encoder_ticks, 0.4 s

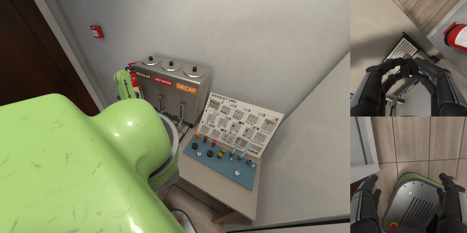R joints 0 -30 39 33 154 51 -31, 224 -234 436, -3 -15 -99, -89 -45 9, 126, tips 18 -74 147, 18 74 147, -18 74 147, -18 -74 147. L joints 82 40 27 43 58 -133 -142, 197 787 907, 16 7 -99, 36 93 12, 19, tips 19 18 146, 18 -17 144, -18 -17 145, -18 20 146. Torso joints 657. Base. Head 58 46. Camera 73 71 1505, 37 59 -72, 85 -53 0
2048,1702,2493,2418,3804,2626,1691,126,18,-74,147,18,74,147,-18,74,147,-18,-74,147,2984,2506,2360,2532,2703,537,429,19,19,18,146,18,-17,144,-18,-17,145,-18,20,146,657,0,0,2048,2711,2568

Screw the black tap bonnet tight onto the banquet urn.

2048,1702,2494,2418,3803,2626,1691,126,18,-74,147,18,74,147,-18,74,147,-18,-74,147,2982,2502,2354,2549,2699,539,338,25,19,22,146,18,-21,144,-18,-21,145,-18,23,146,657,0,0,2048,2711,2568
